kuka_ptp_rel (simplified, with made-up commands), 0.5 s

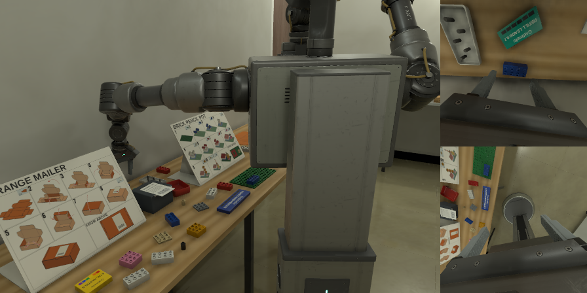R joints 142 4 -90 115 -65 47 -147, 317 6 485, 0 0 -100, 0 -100 0, 110. L joints 75 70 -100 60 -60 2 131, 456 713 75, 11 11 -99, -75 66 -1, 71. Torso joints 764. Base. Camera -822 207 633, 95 6 -32, 5 -100 -3

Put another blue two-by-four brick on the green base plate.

R: PTP_REL {A1 0.01, A2 -0.06, A3 0.00, A4 -0.05, A5 0.00, A6 0.01, A7 0.00}
L: PTP_REL {A1 -2.10, A2 -1.95, A3 0.25, A4 -3.87, A5 1.18, A6 0.73, A7 2.51}
